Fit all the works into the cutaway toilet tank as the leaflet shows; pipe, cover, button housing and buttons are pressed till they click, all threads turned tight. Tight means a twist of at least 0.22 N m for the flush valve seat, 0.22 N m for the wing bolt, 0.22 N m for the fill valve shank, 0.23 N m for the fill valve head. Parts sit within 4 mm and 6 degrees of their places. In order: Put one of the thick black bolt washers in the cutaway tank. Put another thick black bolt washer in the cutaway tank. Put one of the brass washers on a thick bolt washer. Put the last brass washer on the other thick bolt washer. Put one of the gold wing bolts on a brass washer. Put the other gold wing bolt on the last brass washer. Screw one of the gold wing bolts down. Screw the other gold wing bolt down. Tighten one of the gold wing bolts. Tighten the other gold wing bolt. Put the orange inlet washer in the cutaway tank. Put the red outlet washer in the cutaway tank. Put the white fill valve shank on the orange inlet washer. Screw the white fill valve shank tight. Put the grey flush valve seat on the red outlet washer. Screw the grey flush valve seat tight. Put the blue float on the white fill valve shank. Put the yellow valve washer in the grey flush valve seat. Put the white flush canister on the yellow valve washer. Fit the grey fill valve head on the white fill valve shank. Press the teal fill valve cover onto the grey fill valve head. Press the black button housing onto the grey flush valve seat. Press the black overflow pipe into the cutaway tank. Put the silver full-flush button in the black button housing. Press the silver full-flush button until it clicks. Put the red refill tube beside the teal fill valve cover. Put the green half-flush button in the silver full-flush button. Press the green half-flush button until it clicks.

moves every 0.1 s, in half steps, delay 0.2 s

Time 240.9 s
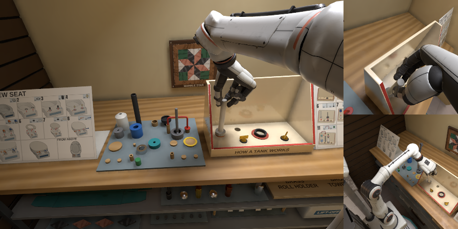C534 R545584398481597511584510554018t521549676i533586678m509591678r486561580l468559572e555522267

R504498502504460500500t500504500
R502500500504478500500t500499500m500495500
R502502500502488500500t500504498i499498499m500499499
R502502500502506500500t501511496i499494498m500496497r500500496l501501497
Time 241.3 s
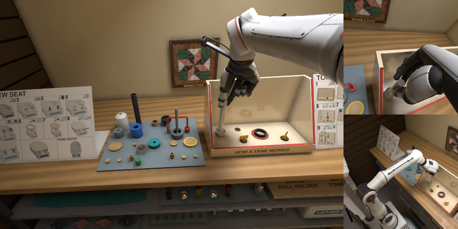C534 R545584398477597503556510582016t521550677i534586678m509589678r486557593l470555584e555523263

R500502498500526502500t501515495i499493498m500495497
R500500496500548500500t501515496r500500496l501501496
R500500498500566498500t502515496i499494499m500493498r500500496l501501496
R498500496500582498500i499494498r500500496
